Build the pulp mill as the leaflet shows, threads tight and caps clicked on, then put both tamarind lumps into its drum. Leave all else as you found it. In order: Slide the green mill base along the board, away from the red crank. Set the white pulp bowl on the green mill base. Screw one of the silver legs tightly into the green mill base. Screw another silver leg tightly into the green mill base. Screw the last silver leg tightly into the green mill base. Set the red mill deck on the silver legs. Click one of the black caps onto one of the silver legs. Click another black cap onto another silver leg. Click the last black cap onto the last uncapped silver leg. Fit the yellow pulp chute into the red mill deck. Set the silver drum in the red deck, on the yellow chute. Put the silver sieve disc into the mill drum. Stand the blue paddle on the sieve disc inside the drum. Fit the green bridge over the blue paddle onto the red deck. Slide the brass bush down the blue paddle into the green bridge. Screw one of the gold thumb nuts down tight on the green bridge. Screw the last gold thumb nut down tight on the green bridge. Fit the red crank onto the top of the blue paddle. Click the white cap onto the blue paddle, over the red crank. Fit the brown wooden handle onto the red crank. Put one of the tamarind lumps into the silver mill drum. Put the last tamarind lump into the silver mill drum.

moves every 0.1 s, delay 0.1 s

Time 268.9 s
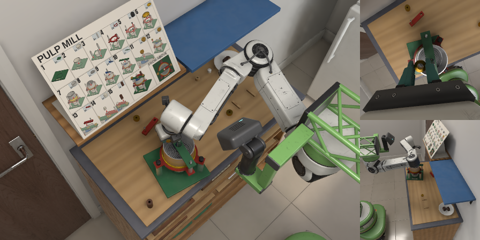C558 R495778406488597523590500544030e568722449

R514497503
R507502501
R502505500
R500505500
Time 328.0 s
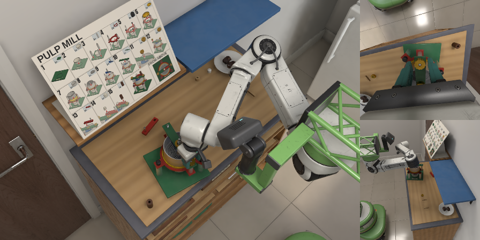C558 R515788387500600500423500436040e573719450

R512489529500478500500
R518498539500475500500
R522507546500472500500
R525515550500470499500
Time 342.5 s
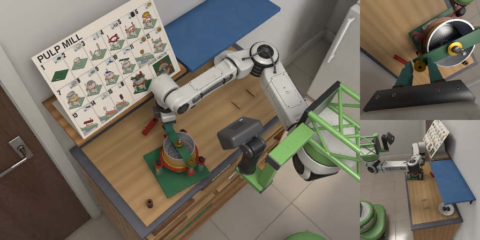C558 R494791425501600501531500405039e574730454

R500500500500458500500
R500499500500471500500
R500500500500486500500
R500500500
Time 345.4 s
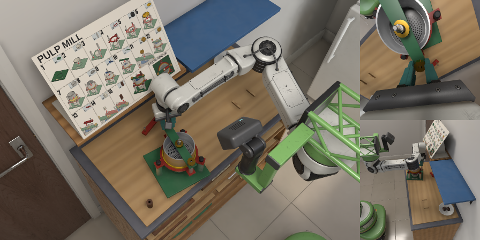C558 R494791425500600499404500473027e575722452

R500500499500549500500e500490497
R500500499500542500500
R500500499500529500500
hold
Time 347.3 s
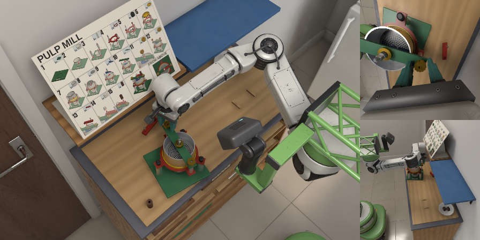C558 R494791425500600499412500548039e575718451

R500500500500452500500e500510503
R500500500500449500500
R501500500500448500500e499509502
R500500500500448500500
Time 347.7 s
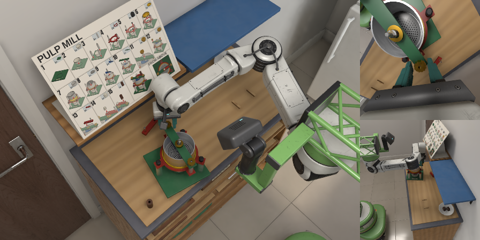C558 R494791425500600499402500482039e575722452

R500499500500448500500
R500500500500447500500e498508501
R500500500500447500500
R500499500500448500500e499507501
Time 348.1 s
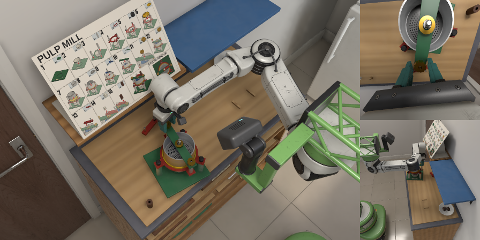C558 R494791425501600499441500419039e575726453

R500500500500448500500
R500500500501448500500e500505501
R501500500501448500500
R501499500500447500500
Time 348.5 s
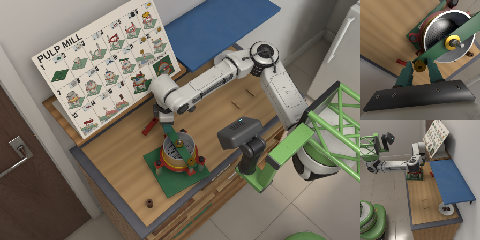C558 R494791425501600501513501401039e574730453

R500500500500449500500e501505501
R500500500500455500500
R500499500500464500500
R500499500500479500500
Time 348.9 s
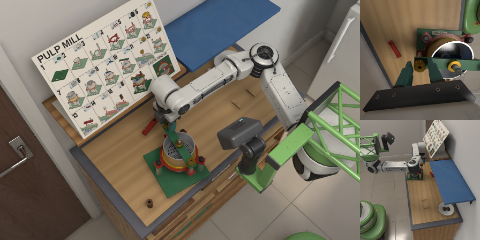C558 R494791425501600501573500431039e574732454

hold
R500500500500499500500
R500500500500500500461
hold
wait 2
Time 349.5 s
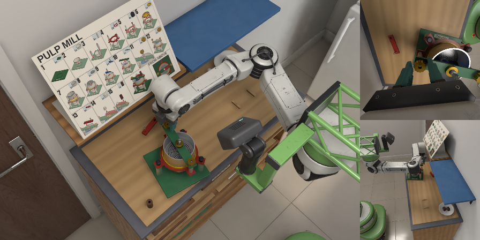C558 R494791425500600501581500441039e574733454

hold
hold
hold
hold
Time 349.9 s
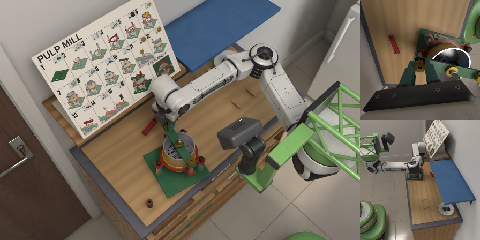C558 R494791425500600501581500441027e574733454

R500499500500502500500
R500499500500514500500
R500500500500528500500e499495499
R500500499500540500500
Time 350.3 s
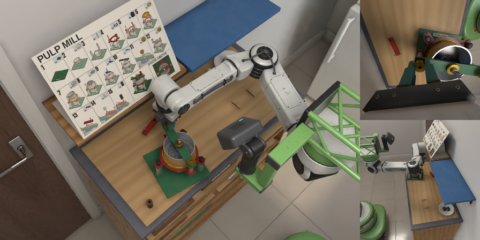C558 R494791425501600501572500431027e574733454

R500500499500547500500e501491499
R500500500500551500500
R501500500500552500500
R500500500500553500500e501493499
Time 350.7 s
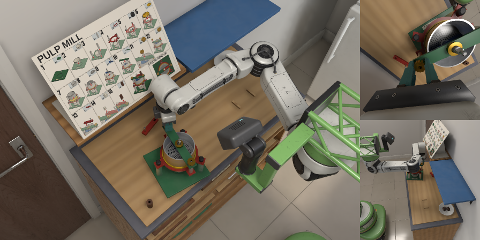C558 R494791425501600501512500401027e574730453

R500500500500553500500
R500499499500552500500
R500499500500552500500e502491499
R500499500500552500500
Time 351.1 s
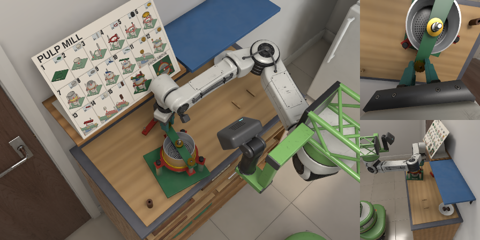C558 R494791425501600500441500419027e574727453

R500499500500553500500e501490498
R500499500500553500500
R500499500500552500500e502489498
R500499500500552500500
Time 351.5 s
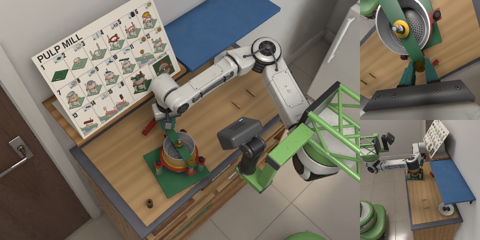C558 R494791425501600499402500482027e575724452

R500499500500551500500
R500499500500545500500e500490497
R500499500500536500500
R500499500500521500500
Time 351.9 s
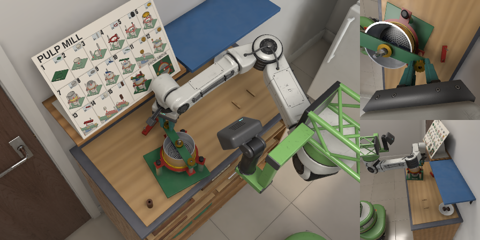C558 R494791425500600499413500548027e575720451

R500499500500508500500
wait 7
R500498500500500500512
hold
hold
hold
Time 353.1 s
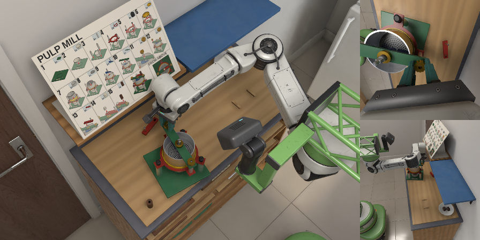C558 R494791425500600499419500559027e575718451

hold
hold
hold
hold
R501500499500493500500
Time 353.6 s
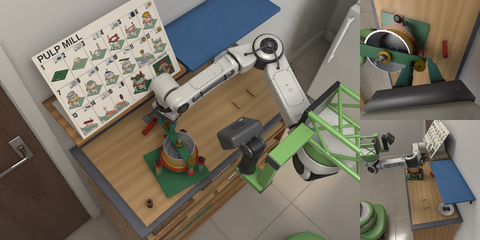C558 R494791425500600499419500559039e575718451

R501500499500480500500
R501500500500466500500e500506502
R500500500500455500500
R500500500500450500500e499509502
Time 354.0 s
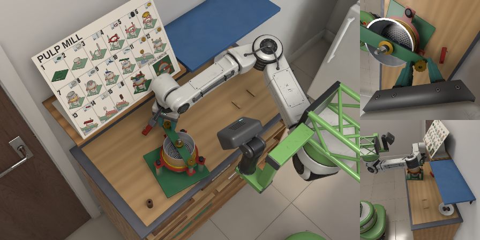C558 R494791425500600499404500528039e575720451

R500500500500448500500
R500499500500448500500e499509502
R500499500500448500500
R500500500500448500500e498508501
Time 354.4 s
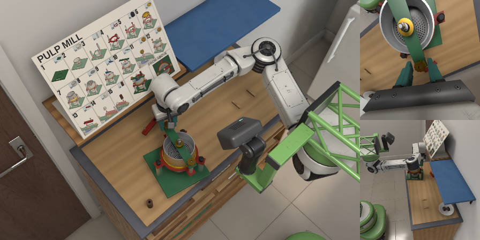C558 R494791425501600499411500455039e575724452

R501501500500447500500
R500499500500447500500e499507501
R500499500500448500500
R500500500500448500500e499507501
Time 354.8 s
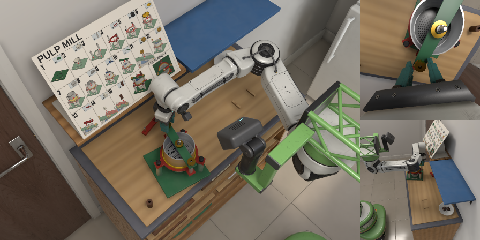C558 R494791425501600500466500406039e574728453

R500500500500448500500
R500500500500448500500e501504501
R500500500500448500500
R500499500501451500500
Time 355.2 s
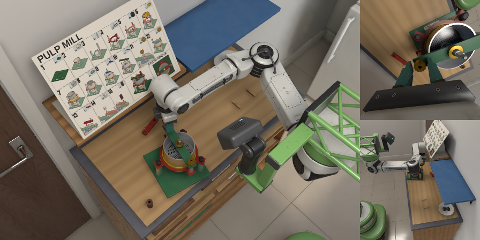C558 R494791425501600500540500408039e574731454

R500499500500458500500
R500500499500471500500e502502501
R500500500500487500500
hold
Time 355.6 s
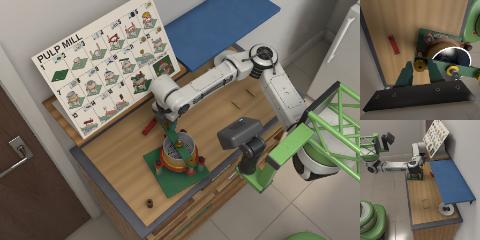C558 R494791425501600501580500440039e574733454

R500500500500500500500
R501500500500500500461
hold
hold
hold
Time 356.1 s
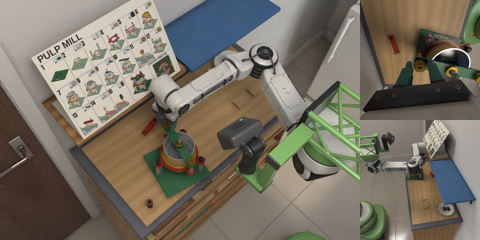C558 R494791425501600501581500441039e574733454

hold
hold
R500499499
hold
R500499499500507501500
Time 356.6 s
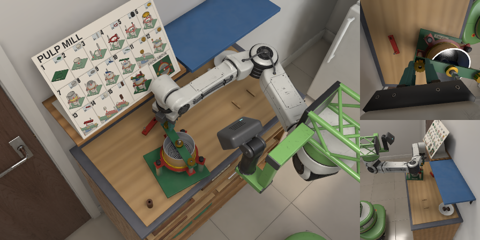C558 R494791425501600501581500441027e574733454

R500499499500521501500
R500499500500534500500e499496499
R500499500500544500500
R500499499500550500500e501491499
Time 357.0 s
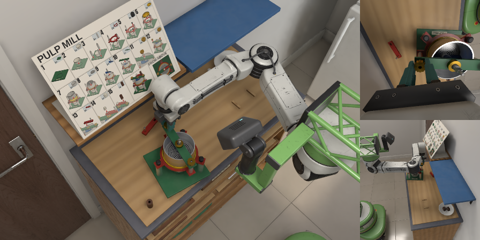C558 R494791425501600501562500422027e574732454

R500499500500552500500
R500499500500553500500
R500499500500553500500e500494499
R500499500500552500500
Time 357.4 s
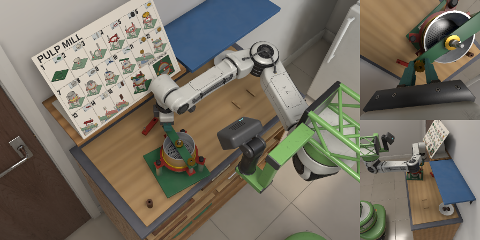C558 R494791425501600500493500400027e574730453

R500499500500552500500e500490498
R500499500500553500500
R500499500500553500500e501490498
R500499500500552500500
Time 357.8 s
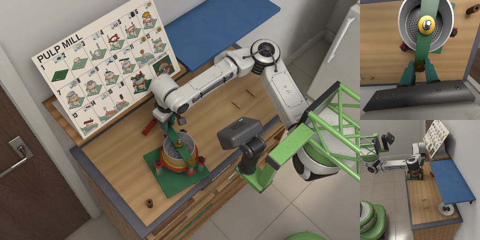C558 R494791425501600499427500432027e575726453

R500499500500552500500e500490498
R500499500500553500500
R500499500500553500500e500489497
R500499500500548500500
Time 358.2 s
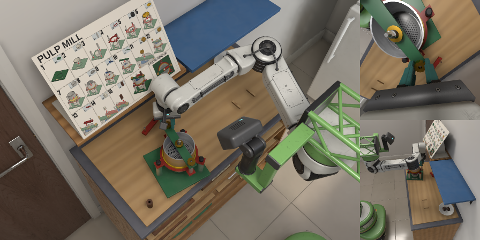C558 R494791425500600499400500501027e575722452

R500499500500541500500
R500499500500529500500e500492498
R501499500500514500500
hold
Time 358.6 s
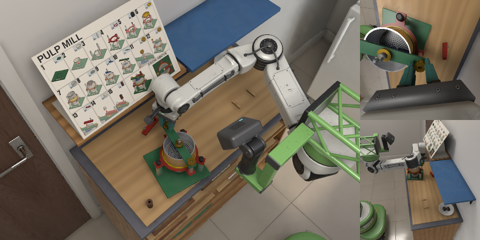C558 R494791425500600499418500557027e575719451

hold
hold
R500499500500500500512
hold
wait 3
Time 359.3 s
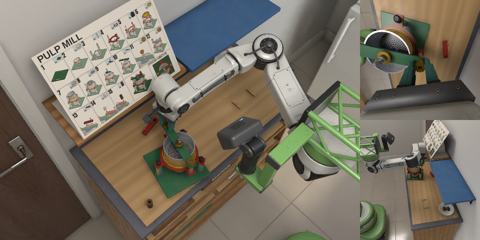C558 R494791425499600499420500559027e575718451

hold
R501500500500492500500
R501500500500479500500
R500500499500466500500
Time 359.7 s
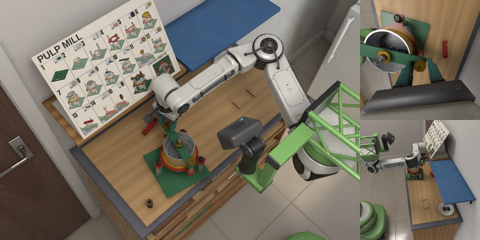C558 R494791425499600499417500556039e575719451

R500500499500456500500e500508502
R500499500500450500500
R501499500500448500500
R500500500500448500500e499509502
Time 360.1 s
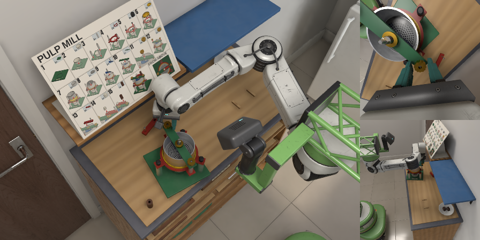C558 R494791425500600499400500500039e575722452

R500500500500448500500
R500500500500448500500
R501500500501447500500e499507501
R500499500501447500500
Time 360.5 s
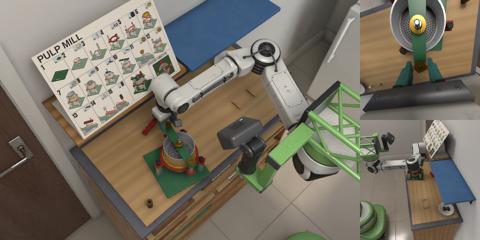C558 R494791425501600499421500439039e575727453

R500499500500448500500e498504500
R500500500500448500500
R500500500500448500500
R500500500500448500500e500507501
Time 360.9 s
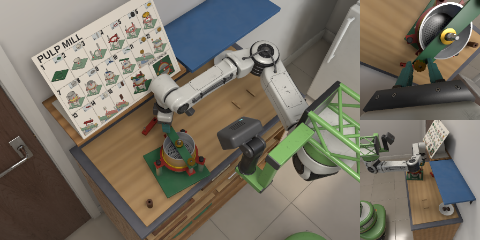C558 R494791425501600500484500401039e574729453

R500500500500448500500
R500499500500451500500
R500500500500458500500e501504501
R500500500500471500500
